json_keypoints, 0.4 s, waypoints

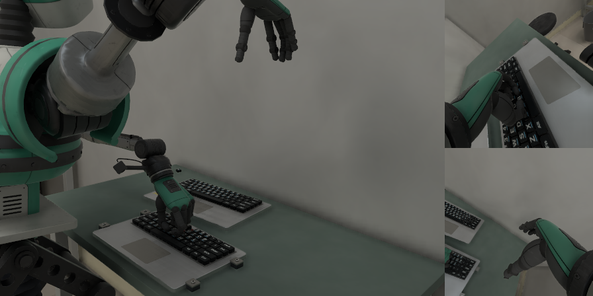R 418 -265 454, 0 0 -100, 100 0 0, 96, tips 15 -12 123, 21 106 124, 4 106 125, -13 107 122, -28 104 102. L 327 -86 17, -1 -2 -100, -1 100 -2, 5, tips 18 -31 106, 18 -59 107, 7 -43 70, -10 -41 61, -21 -40 56. Base. Camera -252 -855 500, 67 69 -26, 72 -69 2
{"right": {"points": [418.3, -265.0, 573.8, 360.1, -264.7, 453.8, 476.1, -264.4, 453.7], "thumb": [14.9, -12.0, 123.1], "index": [21.1, 105.6, 124.2], "middle": [3.9, 106.3, 125.3], "ring": [-12.6, 106.7, 121.6], "little": [-28.1, 104.4, 102.2]}, "left": {"points": [328.7, -83.6, 136.6, 327.0, -73.0, 16.4, 327.3, -98.4, 16.8], "thumb": [17.7, -31.1, 106.1], "index": [18.4, -59.4, 107.4], "middle": [6.7, -43.4, 69.7], "ring": [-9.6, -41.2, 61.2], "little": [-21.2, -40.2, 55.6]}, "base": [0.0, 0.0, 0.000]}

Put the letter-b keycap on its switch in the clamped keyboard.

{"right": {"points": [418.6, -264.9, 573.8, 360.4, -264.6, 453.9, 476.4, -264.3, 453.7]}, "left": {"points": [332.1, -72.4, 144.6, 326.5, -46.3, 25.2, 327.0, -94.0, 24.3], "thumb": [14.7, -15.6, 109.0], "index": [15.6, -77.5, 108.2], "middle": [6.7, -43.4, 72.7], "ring": [-9.6, -40.1, 64.4], "little": [-21.2, -40.2, 57.6]}}
